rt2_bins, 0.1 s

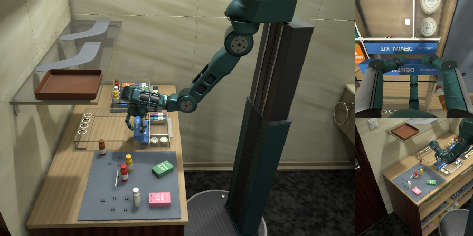R 447 -219 82, 0 -1 -100, 64 77 0, 41, tips 0 -28 152, 24 14 152, -27 15 152. Base. Camera 592 1033 1014, -22 -79 -57, -97 24 4

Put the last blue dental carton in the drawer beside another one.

0 127 127 126 128 128 128 209 128 128 128 128 128 128 128 128 128 128 128 128
